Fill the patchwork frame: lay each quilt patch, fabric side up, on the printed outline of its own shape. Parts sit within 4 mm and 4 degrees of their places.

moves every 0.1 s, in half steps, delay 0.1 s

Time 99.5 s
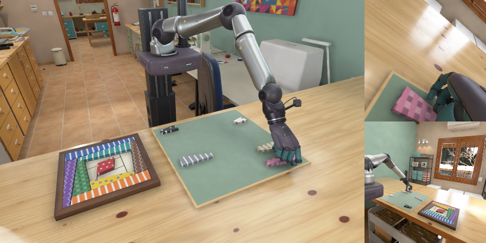C531 R586632399500600500530500405025t516519607i516574608m506544574r490541566l479539559e550524489

hold
Rt500504500i500495500
Ri501495500
Rt499498499i500499499
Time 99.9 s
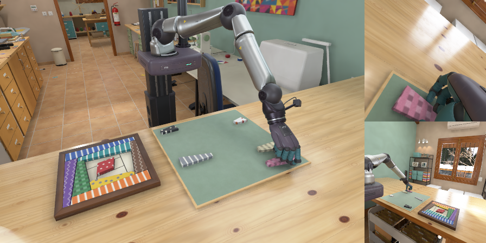C531 R587631399500600500530500405018t517523607i517569608m506544574r490541566l479539559e550524489

Rt500501499i501497498m500500499r500500499l500500499
Rt500503499i500497498m500500497r500500497l500500497
Rt501504499i501496499l501500497
Rt500504499i500495499m500500497r500500497
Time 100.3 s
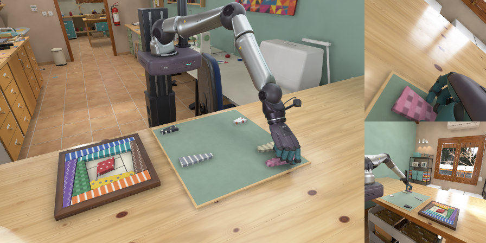C531 R587631399500600500530500405018t517523607i517568607m506544572r490541563l479539557e550524489

Ri501494499m500500497r500500497l501501498
Rm500500497l501501498
Rm500500497r499500497l500500498
Rt500504498m500500497l500500498
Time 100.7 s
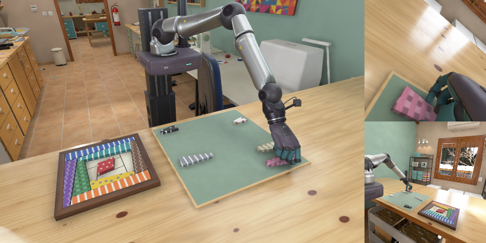C531 R587631399500600500530500405017t517523607i517568608m506544568r490541560l479540554e550524489

R494486501m500500497r500501497l500500498
R492458502500498500500
R461440502500490500500m500500497r500501498l500501499
R415438504501474498500
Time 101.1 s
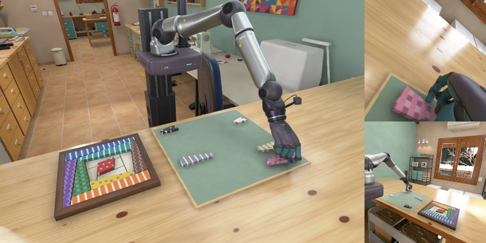C531 R585626399500600500532500405017t517524607i517568609m506544565r490541557l479540552e548518488

R377454504501462498500
R365470506501454498500i501494497m500501499r500501499l500501499
R365482509500452500500
R365488509498452499500
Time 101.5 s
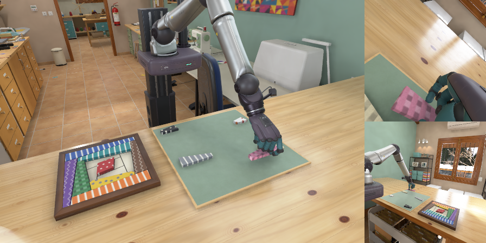C531 R563621400500600501553501415017t517524607i517568608m506545563r490542556l478541551e517500469

R363492509499450497500
R354494509499450497500
R346492506499448497500
R341494506501446498500
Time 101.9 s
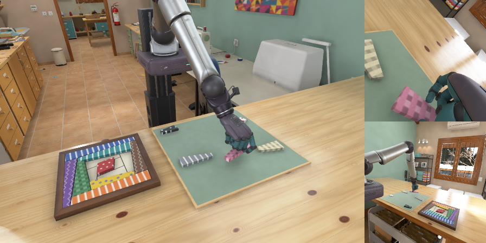C531 R539621402499600500575500434018t517524607i517568608m506545563r490542556l478541551e476501458

R341496506501446498500
R340498507501446498500e309566528
R340498507501448498500
R340500507501448498500
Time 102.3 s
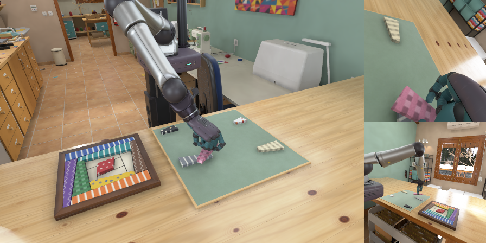C531 R513620402500600500592500461018t517524607i517568608m506545563r490542556l478541551e442511461

R339500509501448498500
R339502509501446498500
R341500510503446499500
R341500510503446499500
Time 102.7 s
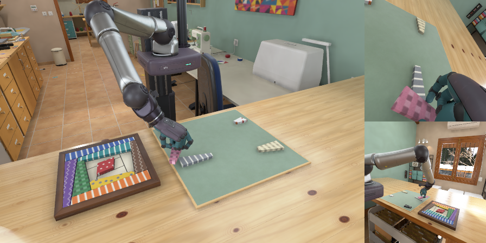C531 R486620403500600499600499491018t517524607i517568608m506545563r490542556l478541551e425520469

R343500511502448501500
R344502509502448501500
R348504510502450501500
R373516508502456501500
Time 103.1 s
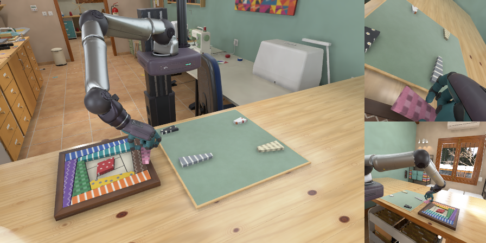C531 R459620404501600499598499522018t517524607i517568608m506545563r490542556l478541551e419527471

R403524508502468501500
R445522509502480501500
R475512506
hold
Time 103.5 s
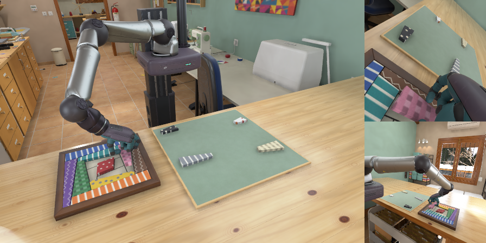C531 R447623405501600500593499536018t517524607i517568608m506545563r490542556l478541551e419533470

hold
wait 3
R503500502
R505500503
hold
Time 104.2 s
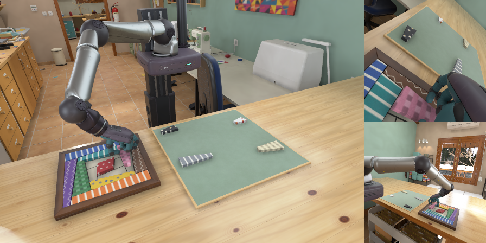C531 R446624405500600500593500536018t517524607i517568608m506545563r490542556l478541551e419533470

hold
hold
R503504502510498504500
R504508500516498508500
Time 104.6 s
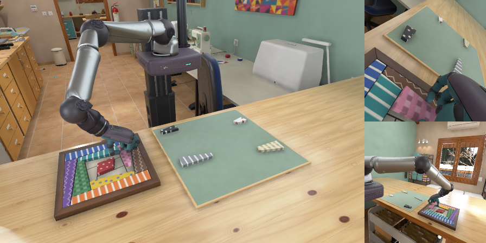C531 R447624405500600501593500536018t517524607i517568608m506545563r490542556l478541551e420533470

R506512499516498508500t499503498
R503512499
R502514501
R502516501
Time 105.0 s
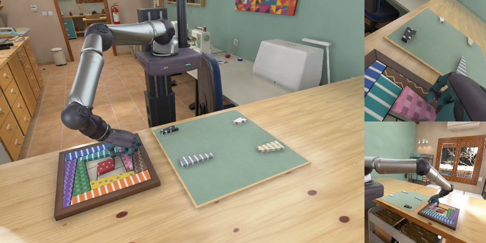C531 R447626405497600509593500537018t517524607i517568608m506545563r490542556l478541551e424536466

R503512499
R503508499
R502506501494500499500
R501506503489500495500
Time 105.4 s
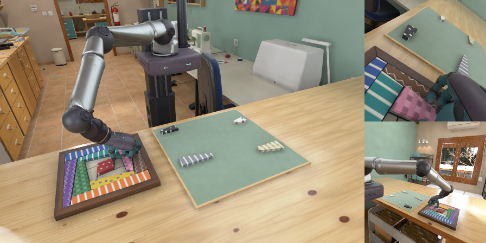C531 R447629405497600508593500537018t517524607i517568608m506545563r490542556l478541551e424538465

R503506507487500494500
R505504508487500494500
R507502507
R504500505
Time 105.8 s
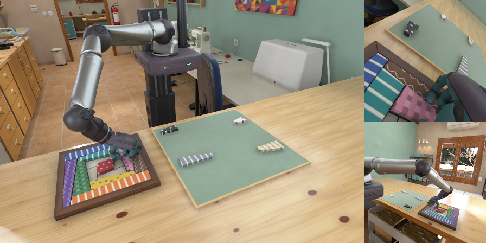C531 R448630405500600501593500537018t517524607i517568608m506545563r490542556l478541551e421537468

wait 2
Rt499502499i500497499
R502496504t500501500i500500501
Rt500498500i500502500
R503490502t500495500i500504500
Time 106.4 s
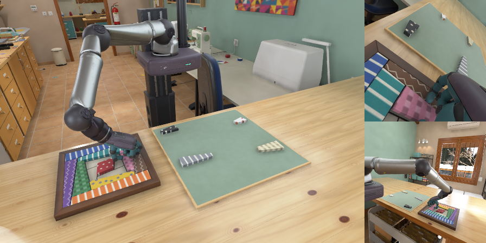C531 R448630405500600501593500537018t517524607i517568609m506545563r490542556l478541551e421536468

R511474502500506500500
R521456501500516500500t500498500i500504500m500499504r500498502l500499502
R548448502500538500500m500498507r500498506l501498505
R575452500500560500500m500498507l500499504e475440536
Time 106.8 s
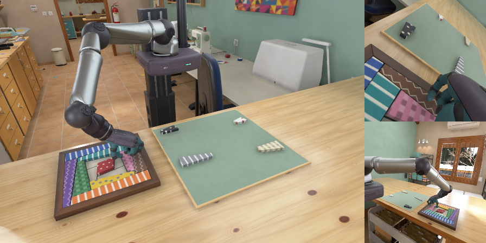C531 R450625405500600501595500532024t517519607i517573608m506544565r490541557l478541552e419531470

R596468500498576499500i499500499m500500506e480434537
R603482500498582499500m500501504r500500502l500500502e489438529
R606492500498584499500m500501503r500500502
R606498500498586499500r500500502
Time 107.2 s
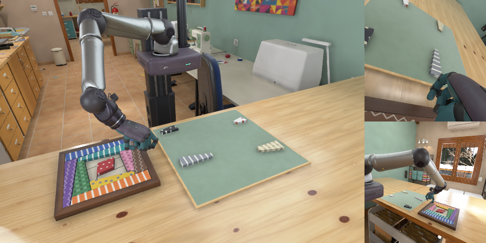C531 R466620404500600501599500490024t517520607i516573608m506543573r490540563l478540556e418520475

R606498500498586499500m500500501r500500502l500500502
R606498500497584501500r500500502
R608498501497584501500
R608500501497584501500l501500501
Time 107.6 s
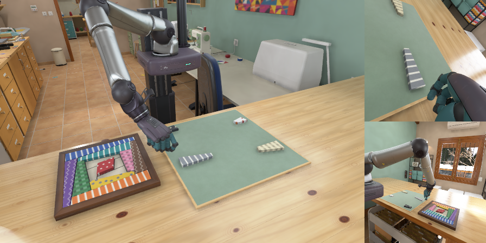C531 R484620404500600501582500443024t517520607i516573607m506544574r490540565l478540558e429507471

R604502499497584501500l501499501
R600504498497580501500
R582512497497568501500
R562522498497552501500
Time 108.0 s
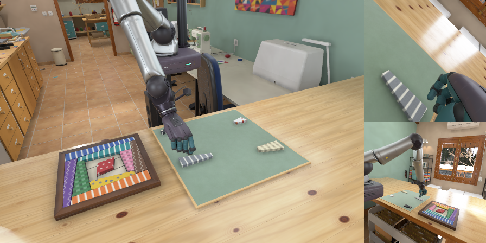C531 R502621403501600501546500411024t517520607i516573607m506544574r490540566l479539559e461495463

R536520499499532502500
R518512502499516502500
hold
hold
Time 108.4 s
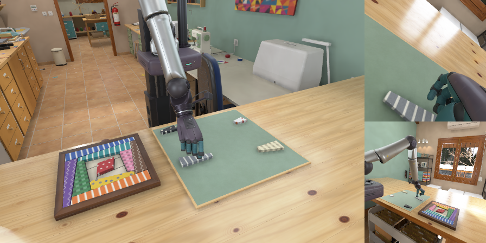C531 R509624403500600500529500404024t517520607i516573607m506544574r490540566l479539559e473495462

R499500502
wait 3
R497498501
hold
hold
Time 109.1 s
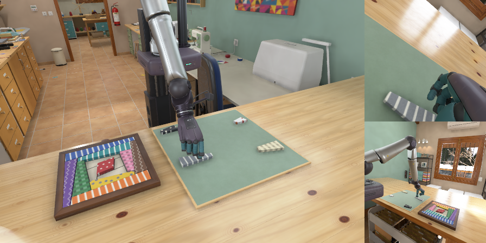C531 R508625403500600500529500404024t517520607i516573607m506544574r490540566l479539559e473495462

R499500502
hold
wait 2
R499514502
R500528500
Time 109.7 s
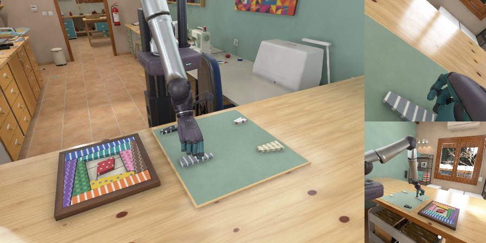C531 R508625403500600500529500404024t517520607i516573607m506544574r490540566l479539559e473495461

R500534500
R500528500
R499520502
R499512502
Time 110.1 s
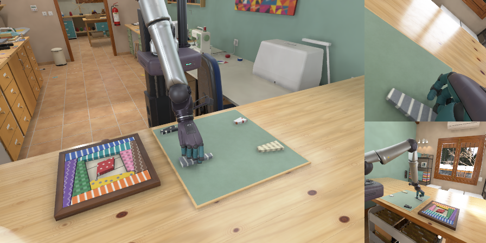C531 R509630403500600500529500404024t517520607i516573607m506544574r490540566l479539559e473500459

hold
hold
hold
Rt500506499i500495500
hold
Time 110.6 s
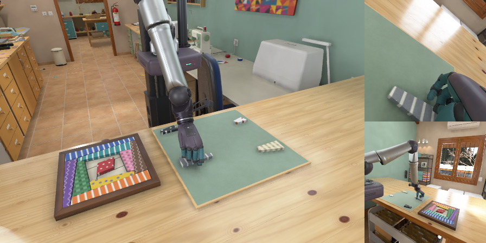C531 R509631403500600500529500404024t517520607i516573608m506544574r490540566l479539559e472501458

Ri500495500
Rt500502500i500495500
Rt500498500i500499500
Rt500500499i501497498m500500499r500500499l500500499
Rt500503499i501496498m500500497r500500497l500500497
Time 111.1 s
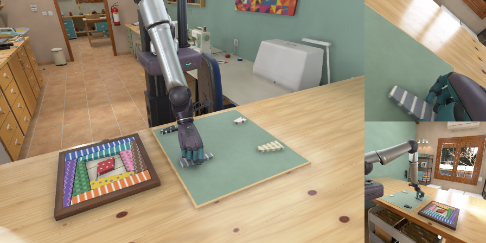C531 R509631403500600500529500404017t517524606i517568608m506544574r490540566l479539559e472501458

Rt501505499i501495499l501500497
Rt500504499m500500497r500500497
Rm500500497r500500497l501501497
Rm500500497
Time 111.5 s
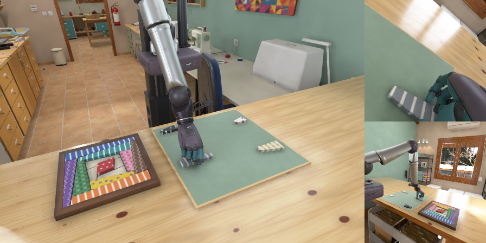C531 R508631403500600500529500404017t517524607i518568608m506544570r491540562l479539556e472500458

R499500502i500494498m500500497r500500497l500500498
Rm500500497r500500497l500500498
hold
R499496502m500500497r499501498l500501498
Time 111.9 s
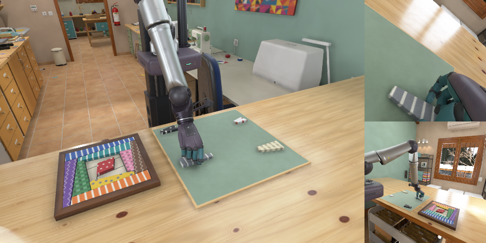C531 R509631403500600500529500404017t517524607i517568608m506544566r491540559l479540553e472500458

R494472501
R485448502
R444436503500498500500m500501499r500501499l500501499
R401442505500494500500
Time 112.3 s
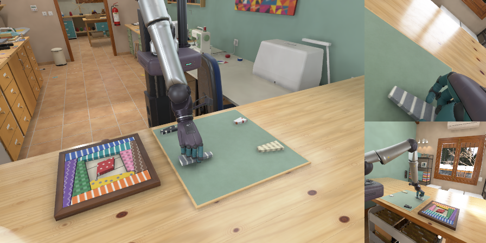C531 R507626403500600500529500404017t517524607i517568608m506544564r490541557l479540552e470495462

R363462505500492500500
R349480505500492500500m500501499r500502499l500501500
R343494507500492500500
R345498508500492500500
